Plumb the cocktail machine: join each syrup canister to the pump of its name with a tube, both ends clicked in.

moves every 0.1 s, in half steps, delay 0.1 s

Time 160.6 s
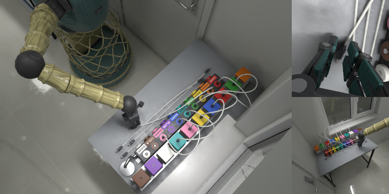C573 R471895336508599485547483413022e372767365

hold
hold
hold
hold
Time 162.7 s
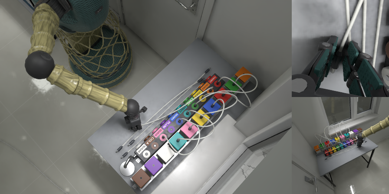C573 R474904332507598481534479408022e381769366

R500498500500500500478
hold
hold
hold
hold
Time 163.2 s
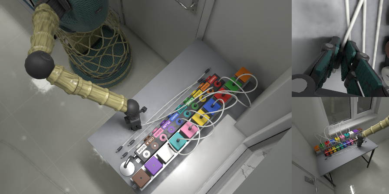C573 R474904332507598481534480408014e381769366

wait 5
R499500501
hold
hold
hold
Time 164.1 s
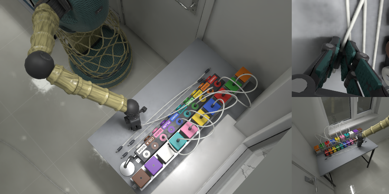C573 R473904332507598481534479408014e380769366

R511472512
R526444525497502497500
R550428547490504490500
R570430566485508481500e548424562
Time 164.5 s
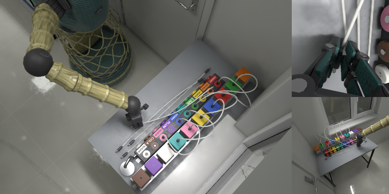C573 R479895337510597478532476408014e382763370

R583440576479510475500e573412586
R584448577477512470500
R579458572480510470500
R573462566482506470500e567452580
